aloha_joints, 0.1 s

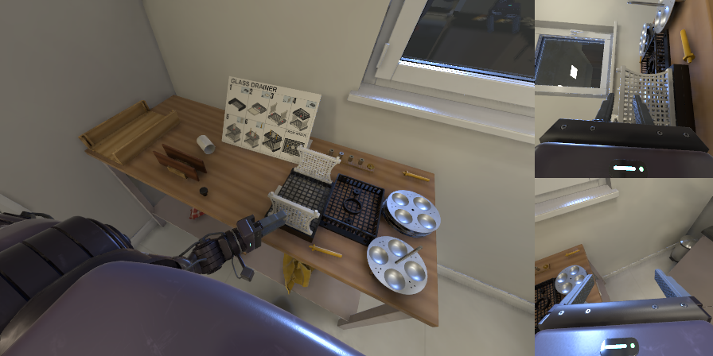R joints 66 120 -53 136 -57 -16 -47, 418 -484 357, 71 -31 -64, -39 -92 1, 110. L joints -20 66 -52 128 40 11 119, 375 120 162, 83 -56 -2, 0 3 -100, 34. Torso joints 780. Base. Head 27 50. Camera 119 33 666, 57 29 -77, 45 -89 0
[-0.346, 1.159, -0.908, 2.240, 0.699, 0.192, 2.073, 0.31, 1.160, 2.103, -0.920, 2.373, -0.993, -0.275, -0.817, 1.00, 0.780, 0.000, 0.000, 0.000, 0.464, 0.880]

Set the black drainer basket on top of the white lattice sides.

[-0.301, 1.260, -0.891, 2.252, 0.578, 0.167, 2.110, 0.31, 1.127, 1.998, -0.850, 2.375, -1.032, -0.265, -0.820, 1.00, 0.780, 0.000, 0.000, 0.000, 0.463, 0.880]
